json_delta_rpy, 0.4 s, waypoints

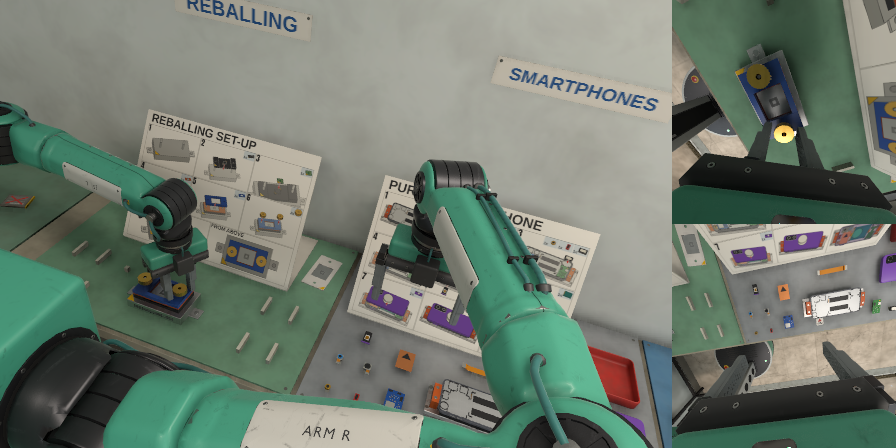R 417 -489 256, 0 0 -100, 0 -100 0, 110. L 450 -44 61, 0 0 -100, 85 -53 0, 35. Base. Camera -125 -486 793, 76 19 -61, 32 -94 11

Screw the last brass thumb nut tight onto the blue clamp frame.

{"right": {"position": {"x": -0.1, "y": 0.0, "z": 0.0}, "rotation": {"roll": -0.1, "pitch": -0.1, "yaw": 0.0}}, "left": {"position": {"x": -0.1, "y": 0.0, "z": -0.1}, "rotation": {"roll": 0.0, "pitch": 0.2, "yaw": 11.6}}, "base": {"forward": -0.1, "left": 0.1, "turn_left": 0.0}}
